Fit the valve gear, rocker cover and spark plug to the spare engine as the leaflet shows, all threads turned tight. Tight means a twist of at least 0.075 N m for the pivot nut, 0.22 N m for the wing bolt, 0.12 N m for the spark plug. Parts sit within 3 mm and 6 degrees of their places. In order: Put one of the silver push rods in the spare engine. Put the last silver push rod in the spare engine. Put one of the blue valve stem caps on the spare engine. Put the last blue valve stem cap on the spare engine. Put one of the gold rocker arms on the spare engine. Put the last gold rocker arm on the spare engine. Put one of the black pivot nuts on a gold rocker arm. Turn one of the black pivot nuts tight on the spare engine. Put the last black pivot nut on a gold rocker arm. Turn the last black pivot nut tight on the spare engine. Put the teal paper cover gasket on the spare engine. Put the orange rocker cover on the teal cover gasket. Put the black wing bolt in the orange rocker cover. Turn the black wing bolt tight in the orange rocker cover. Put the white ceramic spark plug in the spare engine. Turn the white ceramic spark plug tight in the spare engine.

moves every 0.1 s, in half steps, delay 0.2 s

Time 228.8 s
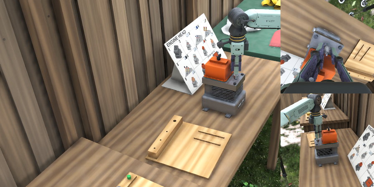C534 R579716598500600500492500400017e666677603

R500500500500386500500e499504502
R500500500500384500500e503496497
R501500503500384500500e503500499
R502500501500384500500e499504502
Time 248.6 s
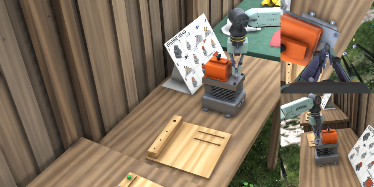C534 R579717598500600500594500466008e669669598

R499500497499616502500e500508504
R499500497499616502500e500500500
R498500499500614500500e500500500
R498500499500618500500e497502501
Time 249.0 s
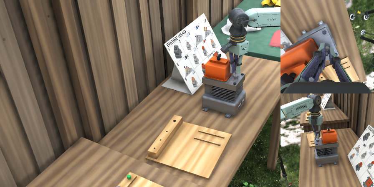C534 R579717598500600500539500408008e668669599

R498500499500618500500e498498499
R498500499500616500500e500498500
R498500499500616500500e499500502
R498500499500616500500e499500502
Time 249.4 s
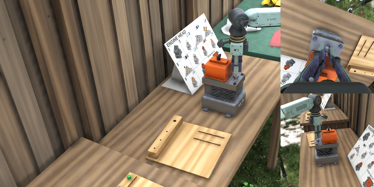C534 R579717598500600500459500409008e668669598

R498500499500616500500e499504502
R498500499500616500500e500500500
R499500502500616500500e501496498
R499500502500618500500e500500500
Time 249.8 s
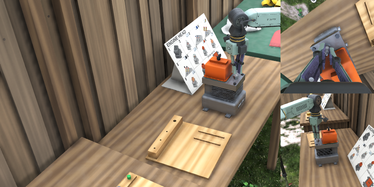C534 R579717598500600500405500468008e668669599

R500500500500618500500e498510506
R500500500500618500500e501494496
R500500500500616500500e502490494
R500500500500604500500e501486492
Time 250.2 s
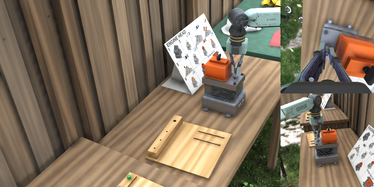C534 R579717598500600500413500548008e668670599

R500500500500582500500
R500500500500554500500
R500500500500526500500
hold
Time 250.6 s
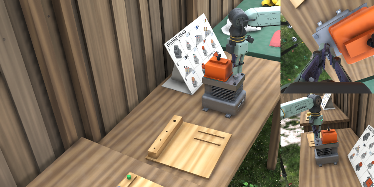C534 R579717598500600500462500592008e669666597

hold
R500500500500498500510
R500500500500498500509
hold
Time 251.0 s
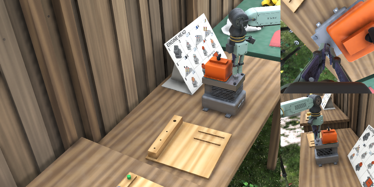C534 R579717598500600500468500595008e669664595

hold
R500500500500496500500
R500500500500478500500
R500500500500452500500e495530519
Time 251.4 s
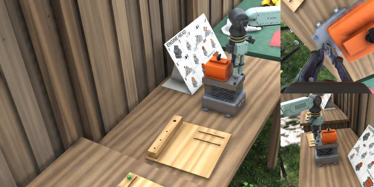C534 R579717598500600500467500594017e669664595

R498500499500422500500
R498500499500400500500
R500500500500390500500e485560533
R500500500500386500500e489542522
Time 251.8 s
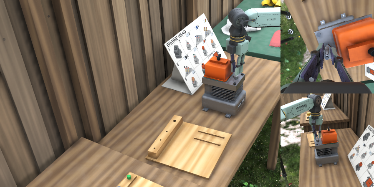C534 R579717598500600500432500573017e668670599

R501502498500388500500e495518509
R501500498500386500500e498498499
R501500498500386500500e501496498
R500500500500384500500e497502501
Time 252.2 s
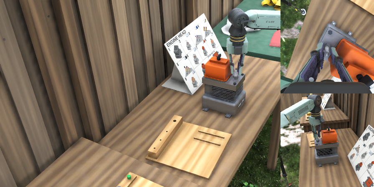C534 R579717598500600500400500502017e666678603

R500500500500386500500e500500500
R500500500500384500500e501492496
R501500498500386500500e500500500
R501500498500384500500e504500500
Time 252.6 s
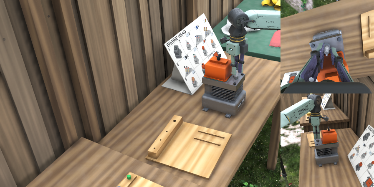C534 R579717598500600500431500428017e666678603

R500500500500384500500e501506503
R502500501500386500500e502502501
R500500500500384500500e503494497
R502500501500386500500e503498499
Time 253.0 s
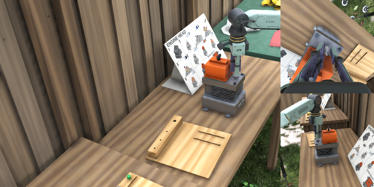C534 R579717598500600500505500400017e666678603

R502500501500386500500e502504501
R500500500500384500500e502502501
R499500502500386500500e501496498
R500500500500388500500e501498498
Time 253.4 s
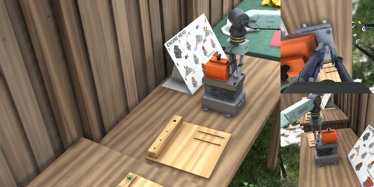C534 R579717598500600500577500436017e667678603

R501500503500386500500e501498498
R499500502500384500500e499506504
R499500502500386500500e499502502
R500500500500390500500e501496498
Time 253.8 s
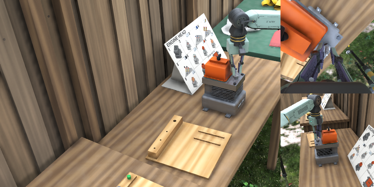C534 R579717598500600500599500512017e667678603

R500500500500408500500e502490494
R500500500500432500500
R500500500500464500500
R500500500500486500500
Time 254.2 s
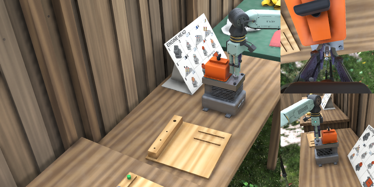C534 R579717598500600500567500574017e667677603

R500500500
hold
R500500500500500500483
hold
hold
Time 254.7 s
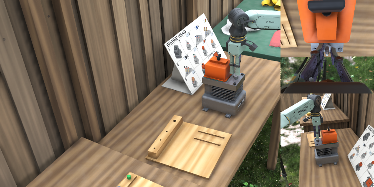C534 R579717598500600500559500581017e667679603

hold
hold
hold
R500500500500504500500
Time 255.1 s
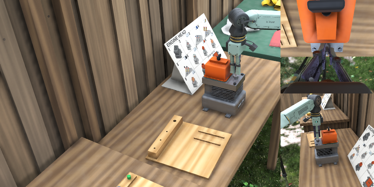C534 R579717598500600500559500581009e667679604

R500500500500526500500
R500500500500552500500e508468484
R500500500500580500500
R501500498500602500500
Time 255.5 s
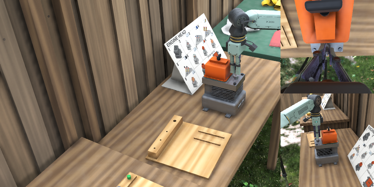C534 R579717598500600500564500577008e667678603

R501500498500614500500e505470482
R501500498500616500500e500490494
R499500497500618500500e498498499
R499500497500618500500e500500500
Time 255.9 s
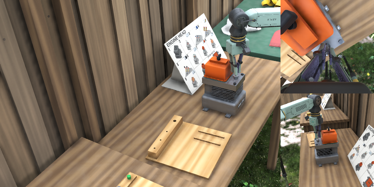C534 R579717598500600500598500520008e669669598

R498500499500616500500e499506504
R498500499500616500500e500498500
R498500499500616500500e501494498
R498500499500616500500e499502502
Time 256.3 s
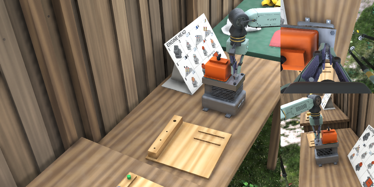C534 R579717598500600500580500440008e669669598

R498500499500618500500e498508506
R498500499500616500500e503498499
R498500499500594500500e500500500
R498500499500570500500e499506504
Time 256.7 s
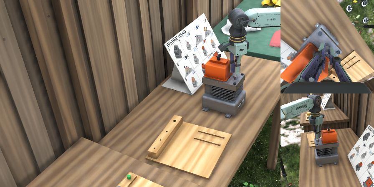C534 R579717598500600500509500400008e668669599

R498500499500538500500
R500500500500516500500
hold
hold
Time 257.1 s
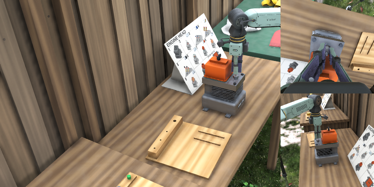C534 R579717598500600500459500409008e668670599

R498500499500500500518
hold
hold
R500500500
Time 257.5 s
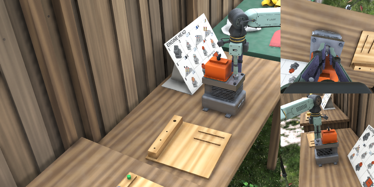C534 R579717598500600500457500410008e668669599

hold
hold
R500502500
R500510500500496500500
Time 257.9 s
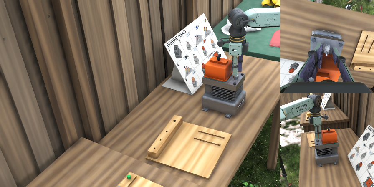C534 R579717598500600500457500410026e668669599

R502518501500494500500
R502524501500494500500
R500524500
R500516500
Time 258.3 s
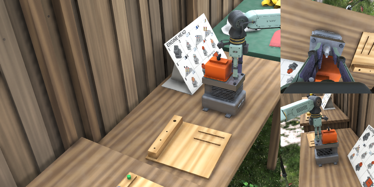C534 R579719598500600500460500409026e668670599

hold
hold
hold
R500500500500500500474
hold
